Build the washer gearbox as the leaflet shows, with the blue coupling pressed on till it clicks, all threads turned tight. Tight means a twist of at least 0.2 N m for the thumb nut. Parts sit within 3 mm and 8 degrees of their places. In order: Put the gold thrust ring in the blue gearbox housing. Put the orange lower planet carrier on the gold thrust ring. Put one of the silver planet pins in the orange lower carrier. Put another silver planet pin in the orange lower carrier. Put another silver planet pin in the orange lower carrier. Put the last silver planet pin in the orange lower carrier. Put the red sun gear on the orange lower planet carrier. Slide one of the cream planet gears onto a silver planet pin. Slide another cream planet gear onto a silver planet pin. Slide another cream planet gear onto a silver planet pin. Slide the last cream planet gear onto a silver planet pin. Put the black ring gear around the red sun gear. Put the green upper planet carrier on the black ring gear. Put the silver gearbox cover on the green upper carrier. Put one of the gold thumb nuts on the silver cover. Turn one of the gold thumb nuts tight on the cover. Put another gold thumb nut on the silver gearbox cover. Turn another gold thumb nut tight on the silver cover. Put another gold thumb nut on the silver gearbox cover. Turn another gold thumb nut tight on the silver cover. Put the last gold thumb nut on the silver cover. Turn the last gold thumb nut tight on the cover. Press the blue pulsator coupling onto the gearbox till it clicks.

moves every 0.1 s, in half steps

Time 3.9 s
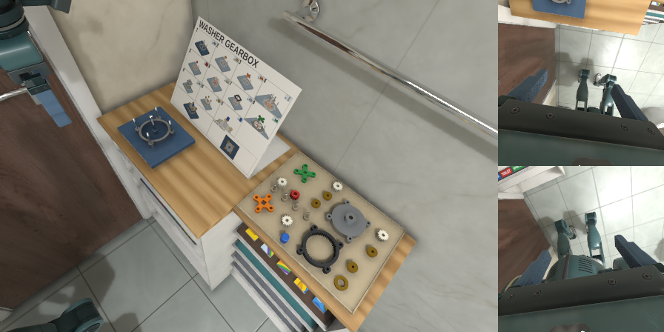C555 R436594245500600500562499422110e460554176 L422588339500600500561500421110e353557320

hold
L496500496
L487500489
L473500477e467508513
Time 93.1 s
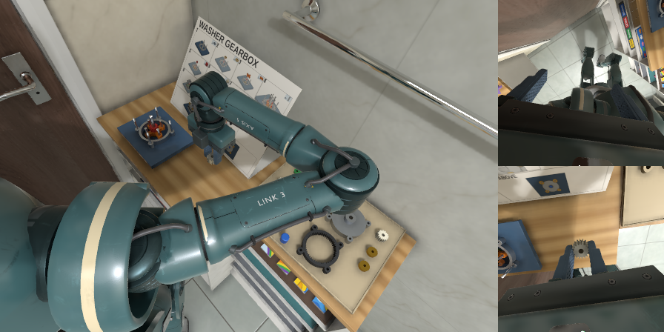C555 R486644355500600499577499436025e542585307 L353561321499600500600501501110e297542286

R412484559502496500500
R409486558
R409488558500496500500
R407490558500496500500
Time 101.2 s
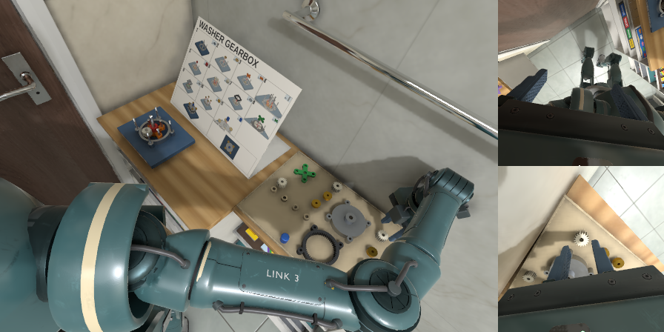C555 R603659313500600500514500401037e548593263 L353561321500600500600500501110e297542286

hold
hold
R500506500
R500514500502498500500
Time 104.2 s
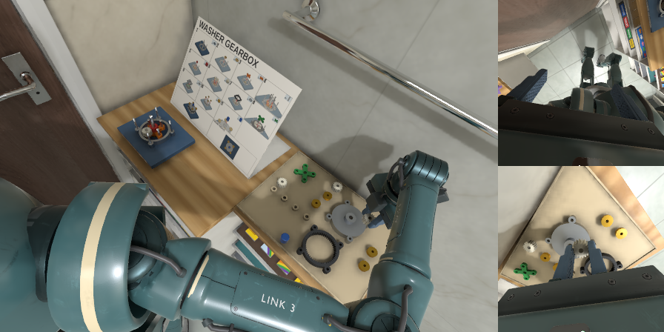C555 R586650316502600500519500402024e545594252 L353561321499600500600501501110e297542286

R388488528498494502500e494504484
R388490530498494502500e497504494
R391490533500494502500e500504502
R391490539500492502500
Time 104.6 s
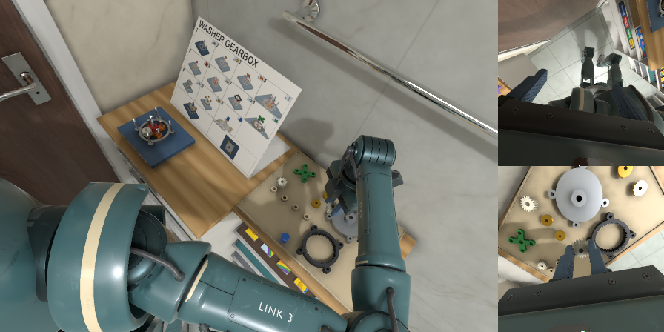C555 R563647322502600500523500403024e544595249 L353561321499600500600501501110e297541286

R392490545500492502500
R394492547500494502500
R399492551500494502500
R399492555500494502500e515494571
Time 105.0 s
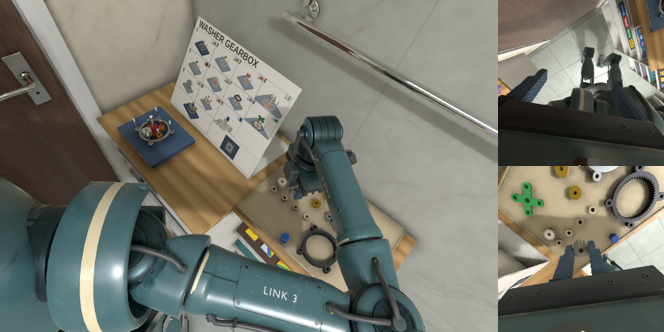C555 R538645333501600500528500404024e547593258 L353561321499600500600501501110e297541286

R402492560500494502500
R404492564500494502500
R406492564500494500500
R406494566500494500500
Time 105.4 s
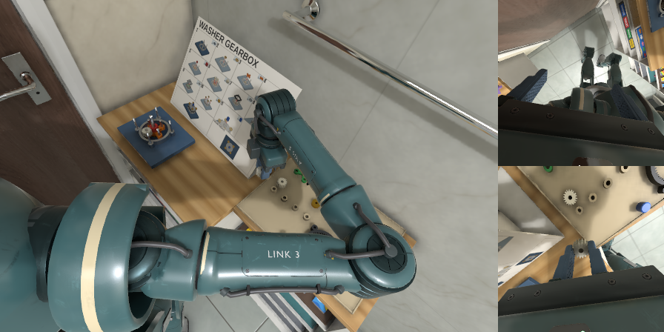C555 R520643344501600500532500405024e549590278 L353561321499600500600501501110e297542286

R406494566500492500500
R406494566500492502500
R406494566500494502500e471476606
R408492564500494502500
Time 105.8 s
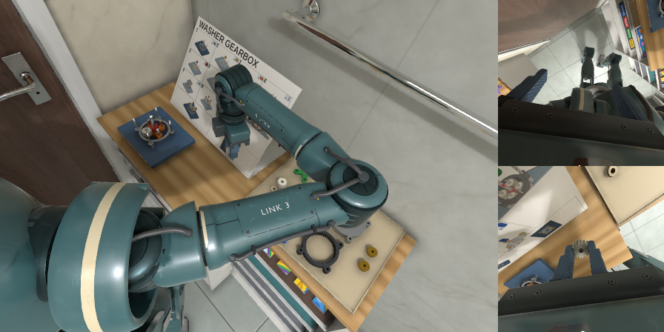C555 R500642358500600500537500407024e545586301 L353561321499600500600501501110e297542286

R408492564502494500500
R406494564502494500500
R406494566500494500500
R408494564500494502500
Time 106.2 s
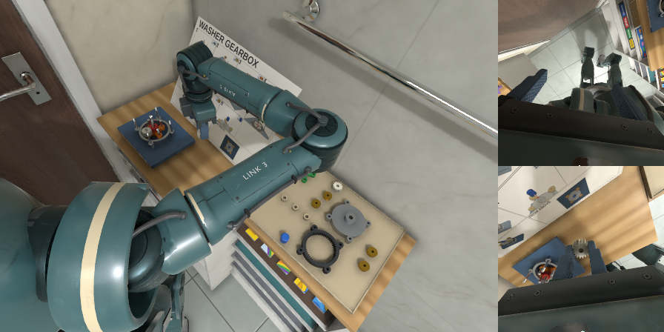C555 R478641373501600500541499409024e533583323 L353561321499600500600501501110e297542286

R406496564502494502500
R406496564502494500500e421490573
R408498564500494500500e411488570
R410500564500494500500e408496562
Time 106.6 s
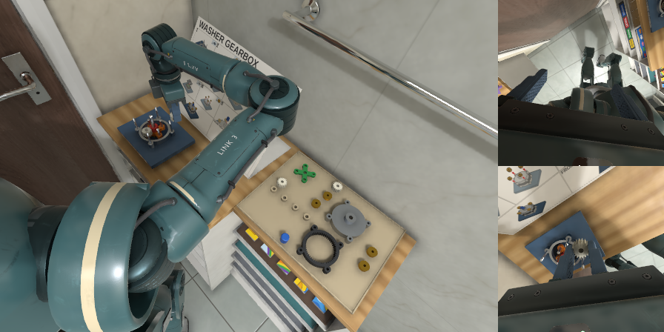C555 R458640387501600499545499411024e515581339 L353561321499600500600501501110e297542286

R421510556502494502500
R434524545
R463546528502498500500
R489558511
